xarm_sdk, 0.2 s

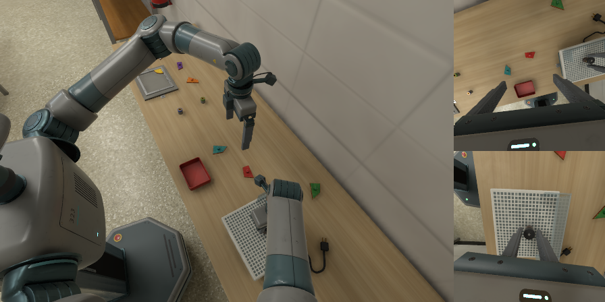R 613 -195 140, 0 0 -100, 100 3 0, 38. L 614 93 309, 0 0 -100, 0 -100 0, 128. Base. Camera 407 -345 902, 20 52 -83, 94 -35 1
right.set_servo_cartesian([612.7, -195.1, 140.4, 180.0, 0.0, 92.0])
right.set_gripper_position(254)
left.set_servo_cartesian([614.4, 92.7, 308.8, 179.8, 0.0, 0.0])
left.set_gripper_position(850)
base.move(0.0, 0.0, 0.0)

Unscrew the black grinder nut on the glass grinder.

right.set_servo_cartesian([612.9, -194.9, 140.4, 180.0, 0.0, 88.5])
left.set_servo_cartesian([614.4, 93.0, 308.5, 179.8, 0.0, 0.0])
